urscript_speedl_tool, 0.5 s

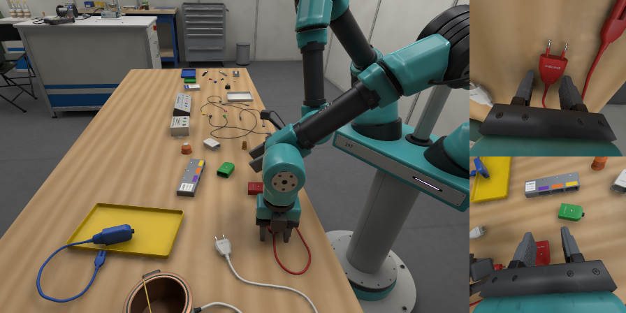R 67 434 638, -81 59 3, 4 1 100, 45. L 104 512 443, 0 100 0, 100 0 -6, 45. Camera 1324, 1 55 83, 100 -2 0

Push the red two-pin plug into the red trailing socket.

speedl(in_tool([0.000, 0.001, 0.000, -0.01, 0.00, -0.01]), a=5) # right
rq_move(90) # right
speedl(in_tool([0.001, 0.000, 0.000, -0.01, 0.00, 0.00]), a=5) # left
rq_move(255) # left
